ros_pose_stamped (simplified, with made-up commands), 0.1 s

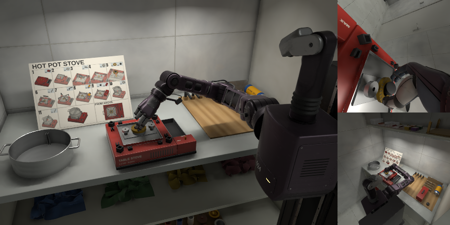R 452 -356 104, 51 -23 -83, 41 91 0, 43, tips 13 11 105, 20 67 106, 6 67 106, -8 34 55, -18 33 50. Base. Camera 469 566 643, -12 -87 -47, -99 13 1
pose: {position: {x: 0.4520, y: -0.3562, z: 0.1041}, orientation: {x: 0.198, y: 0.936, z: -0.061, w: 0.284}}
gripper: {position: 0.0432}
thumb: {thumb_x: 0.0126, thumb_y: 0.0112, thumb_z: 0.1046}
index: {index_x: 0.0196, index_y: 0.0665, index_z: 0.1057}
middle: {middle_x: 0.0056, middle_y: 0.0675, middle_z: 0.1056}
ring: {ring_x: -0.0080, ring_y: 0.0341, ring_z: 0.0553}
little: {little_x: -0.0183, little_y: 0.0326, little_z: 0.0497}
base: {forward: 0.0000, left: 0.0000, turn_left: 0.000}

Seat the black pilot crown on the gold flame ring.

pose: {position: {x: 0.4519, y: -0.3572, z: 0.1027}, orientation: {x: 0.198, y: 0.936, z: -0.061, w: 0.284}}
gripper: {position: 0.0271}
thumb: {thumb_x: 0.0126, thumb_y: 0.0222, thumb_z: 0.1046}
index: {index_x: 0.0196, index_y: 0.0615, index_z: 0.1057}
middle: {middle_x: 0.0056, middle_y: 0.0615, middle_z: 0.1056}
ring: {ring_x: -0.0080, ring_y: 0.0342, ring_z: 0.0554}
little: {little_x: -0.0181, little_y: 0.0325, little_z: 0.0496}
